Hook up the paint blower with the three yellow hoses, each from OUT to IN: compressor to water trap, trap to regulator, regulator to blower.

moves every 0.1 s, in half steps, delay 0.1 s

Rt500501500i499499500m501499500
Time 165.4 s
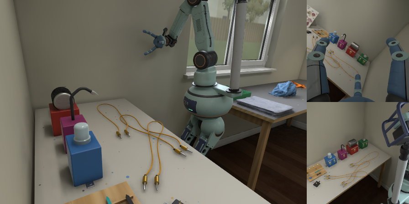C518 R494503569441506420420504559142t500418647i571541647m429541647e564435571

Rt500506500i492496501m508496501
Rt500524506i476486506m524486506
Rt500541507i472484506m528484506
Rt500542504i472484503m528484503
Rt500546495i472484499m528484499
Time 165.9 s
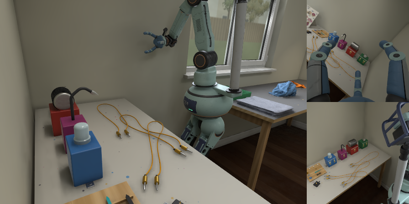C518 R494503569441506419420504559094t500448653i549528652m451528652e564435571

Rt500546485i477487497m523487497
Rt500543477i481489495m519489495
Rt500538468
Rt500530466
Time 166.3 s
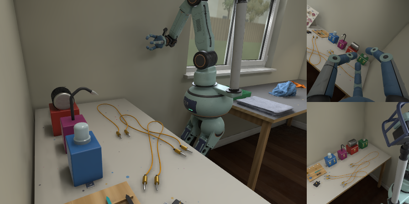C518 R494503569441506419420504559019t500503636i522513649m478513649e564435571

Rt500520474
hold
Rt500503492
hold
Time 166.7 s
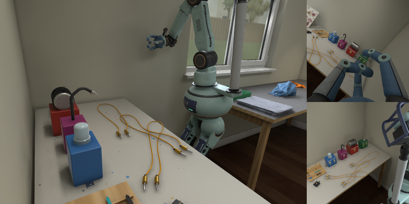C518 R494503569441506419420504559031t500528606i518511647m482511647e564435571

R497502496502496500500t500500496
R494504489506492501500t500500497
R489506480511484502500
R485510470515476506500
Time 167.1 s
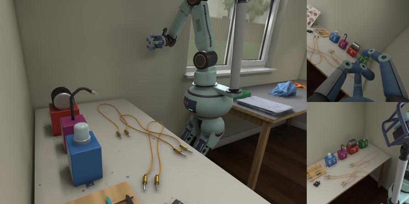C518 R493504567445509417417502556031t500528601i518511647m482511647e562435571

R480514465518472509500
R479514461518472511500t500500501
R479514459517472515500
R479512461513474520500
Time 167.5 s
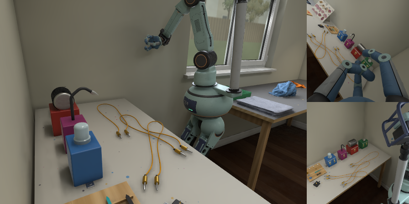C518 R490507559462516409408489537031t500528601i518511647m482511647e557437572

R479514461514474522500t500500501
R482514462514476524500
R482512462512476524500
R482512462512478524500
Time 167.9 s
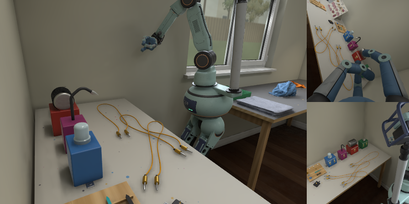C518 R486510550477520405406470517031t500528602i518511647m482511647e551439572

R479514461512478526500
R479514461514476524500
R479514461514476524500
R481512461514476524500
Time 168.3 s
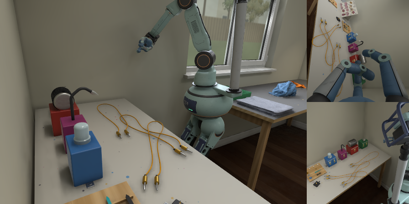C518 R482513541490526404412452496031t500528602i518511647m482511647e546441571

R481512461514476522500
R481512461514476522500
R481514459514476522500
R481514459514476522500
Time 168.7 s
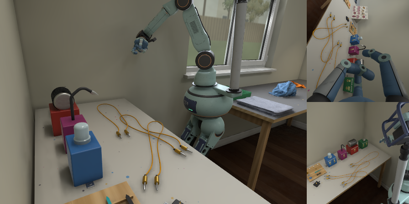C518 R479516532502534406425439476031t500528602i518511647m482511647e542443568

R479512459514474522500
R479512459516474522500
R481514459514474522500
R481514459514474522500
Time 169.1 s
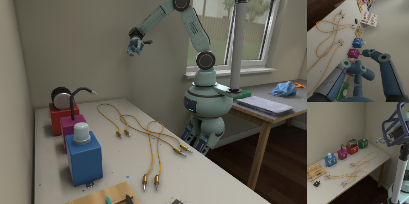C518 R475519523514545412443431456031t500528602i518511647m482511647e538445564

R481512461514476522500
R481512459512476522500
R481514459512474522500
R481514459512474522500
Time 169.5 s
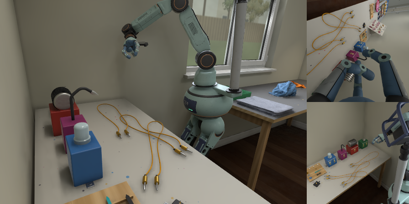C518 R471523514522556420465428440031t500528602i518511647m482511647e534447560

R481514459512476524500
R483512458512476524500
R483512458512476524500
R481514457512476524500
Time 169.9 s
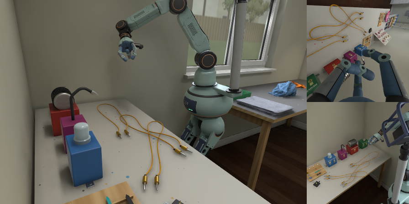C518 R468526505525567430491430429031t500528602i518511647m482511647e531450555

R481514457512476524500
R483514458512474522500
R486512462510476521500
R486510464509480519500
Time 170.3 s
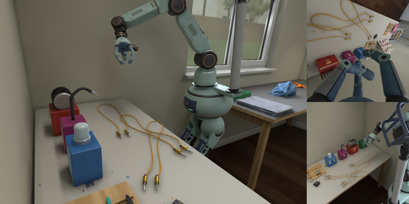C518 R464530496525577441517437425031t500528602i518511647m482511647e528453549

R487508472507484515500
R490508477506488511500
R494504489503494508500
R499500496
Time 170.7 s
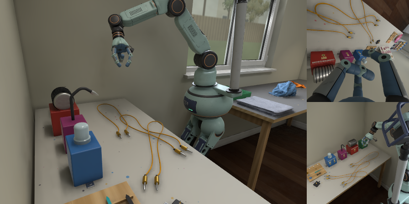C518 R462531491523582448532443424031t500528602i518511647m482511647e527454546

hold
R500500500500500500500
hold
B504503504
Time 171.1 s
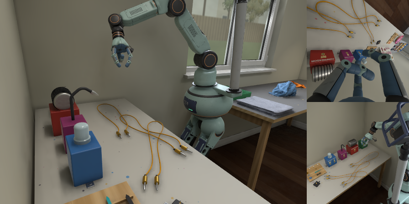C518 R462531491522582448533443425031t500528602i518511647m482511647e527454546

B515510513
B529518525
B538524533
B538525533
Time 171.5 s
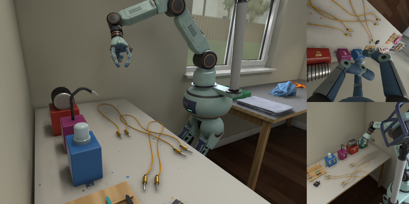C518 R460531477525582449536443426031t500528602i518511647m482511647e522454532

B533522529
B521514519
hold
hold
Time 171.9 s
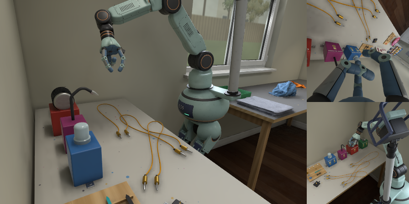C518 R459532454529582451542443429031t500528602i518511647m482511647e517454518

hold
hold
hold
hold
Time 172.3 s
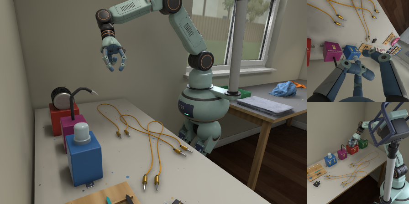C518 R459531456529582451542443429031t500528602i518511647m482511647e518454519

hold
hold
R500506500
R500516500e500516500
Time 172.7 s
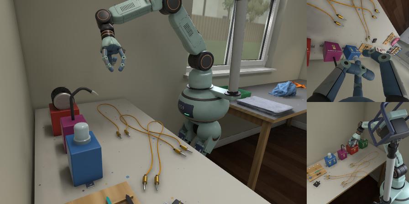C518 R459531456529582451542443429031t500528602i518511647m482511647e517454519

R502526502e502532502
R504532501e504544501
R502534502500500500500e502548502
R498546498e500552500
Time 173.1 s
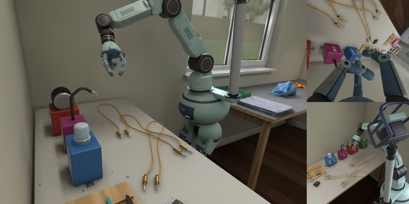C518 R460538457529582451541443429031t500528602i518511647m482511647e518463519

R498552498e500552500
R500546500e502548500
R500538500e502544502
R500538500e502544500
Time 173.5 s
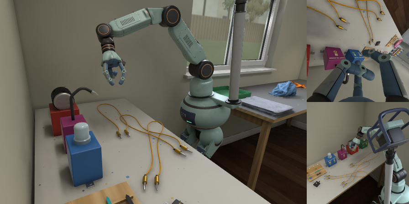C518 R459548456529582451541443429031t500528602i518511647m482511647e518473519

R498540498e500542500
R498540498e500540500
R500536500e500536500
R500538500e502538500
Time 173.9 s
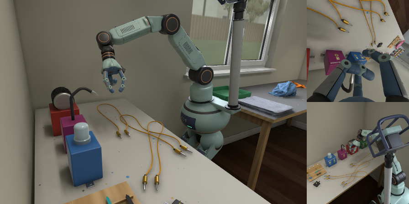C518 R459557456529582451541443429031t500528602i518511647m482511647e518482519

R500540500e500540500
R500540500e500540500
R498542500e500540500
R498544500e498542498
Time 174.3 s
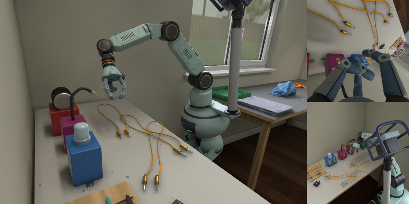C518 R459565456529582451541443429031t500528602i518511647m482511647e518491519

R500542498e500540498
R500540498e500538498
R500540500e500538498
R498540500e500538500
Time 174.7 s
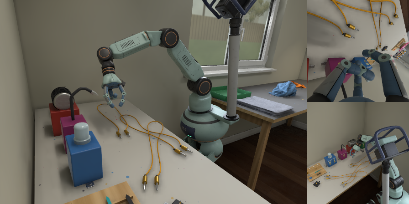C518 R459575456529582451541443429031t500528602i518511647m482511647e517500518

R500540500e500538498
R500538500e500536498
R500538500e500536498
R500536500e502534498
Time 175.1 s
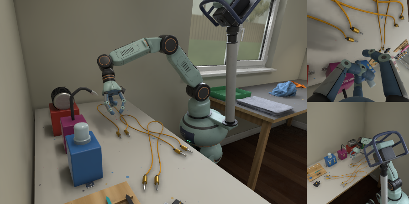C518 R459583456529582451541443429031t500528602i518511647m482511647e517508518

R500534500e502534500
R500528500e504532499
R502520500e504528501
R502512500e504516501
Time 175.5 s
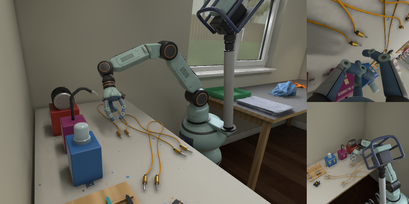C518 R459590456529582451541443429031t500528602i518511647m482511647e518515518

R500504500
hold
R500502500
hold
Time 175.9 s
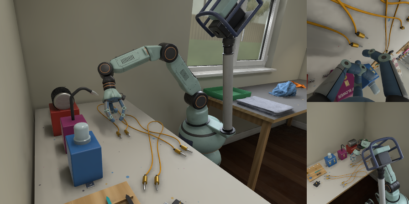C518 R459591456529582451541443429031t500528602i518511647m482511647e518515518

hold
R500522498
R502544498
R502558498500502502500
R500562498
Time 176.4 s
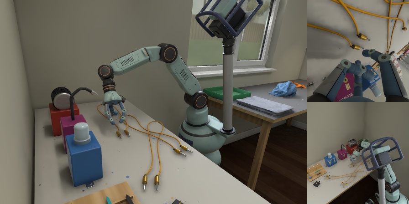C518 R459597456529582451541443429031t500528602i518511647m482511647e517517517

R500552498
R500536500
R500518500
hold
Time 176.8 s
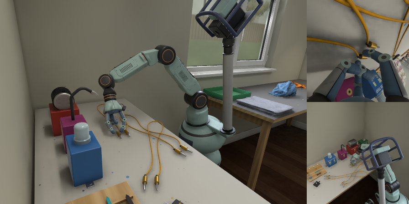C518 R459607455528582451541443429031t500528602i518511647m482511647e514519516

hold
Ri497498499m508495499
Ri482490492m520488489
Ri480489488m520489488
Ri481489487m519489487
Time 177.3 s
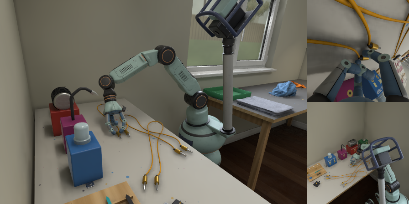C518 R459607455528583451541444429018t500528602i512506645m491504644e515519516

Ri481491487m519492486
Ri480493486m521495485
Ri479495486m520497486
Rm518499488
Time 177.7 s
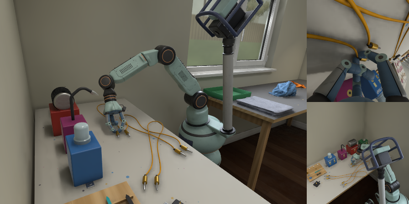C518 R459607455528583451541444429015t500528602i511502643m494498639e515519516

Rt500500499m517500490
hold
hold
R498480500500502500500
R498458502500504500500
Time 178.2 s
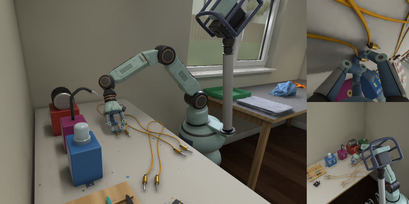C518 R459606455528583451541444428015t500528601i511502643m494498639e515518516

R493434505500514500500
R487424508500524500500
R486438512502532500500
R484462513502536500500
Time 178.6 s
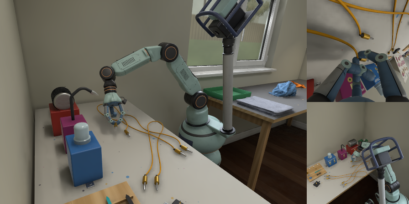C518 R457592457521583448531444423015t500528601i511502643m494498639e521512520

R480478513502538500500
R480488515502538500500
R480496515502540502500
R482500515502540502500
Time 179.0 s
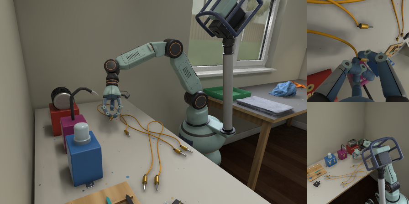C518 R452588460506584445508445417015t500528601i511502643m494498639e527508522

R482502513502538502500
R478502516502538502500
R478500516500538502500
R477498518500538500500
